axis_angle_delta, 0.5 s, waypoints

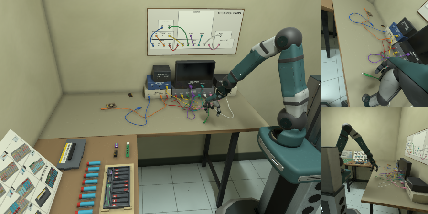R 288 -349 912, -13 16 -98, 54 -82 -20, 44, tips 15 6 121, 15 88 122, 7 43 75. Base. Camera 737 765 1633, -10 -85 -51, -99 11 2

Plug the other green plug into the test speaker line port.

position: 0.6 -0.3 -0.6; rotation: 0.46 -0.05 -0.88 36.6; gripper: 2.3; thumb: 0.2 1.4 -1.4; index: 0.2 -1.8 -1.4; middle: 0.0 0.0 -0.1
base: 0.0 0.0 0.0
